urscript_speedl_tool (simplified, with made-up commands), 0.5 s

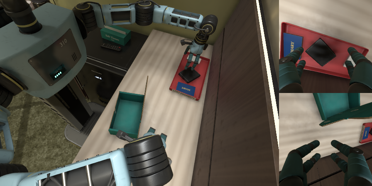R 57 455 88, 15 95 27, 45 -31 84, 25, tips 19 -21 131, 19 21 131, -19 21 131, -19 -21 131. L 316 557 591, -4 100 4, 14 -3 99, 103, tips 19 60 132, 19 -59 131, -19 -59 131, -19 59 131. Base. Camera 1534, 4 84 54, 100 -4 0

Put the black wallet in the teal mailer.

right: speedl(in_tool([0.000, 0.000, 0.000, 0.00, 0.00, 0.00]), a=5)
right: rq_move(197)
right: set_thumb([0.000, 0.000, 0.000])
right: set_index([0.000, 0.000, 0.000])
right: set_middle([0.000, 0.000, 0.000])
right: set_ring([0.000, 0.000, 0.000])
left: speedl(in_tool([-0.041, -0.032, 0.064, 0.04, -0.08, -1.02]), a=5)
left: rq_move(18)
left: set_thumb([0.000, 0.000, 0.000])
left: set_index([0.000, 0.000, 0.000])
left: set_middle([0.000, 0.000, 0.000])
left: set_ring([0.000, 0.000, 0.000])
set_base([0.000, 0.000, 0.000])
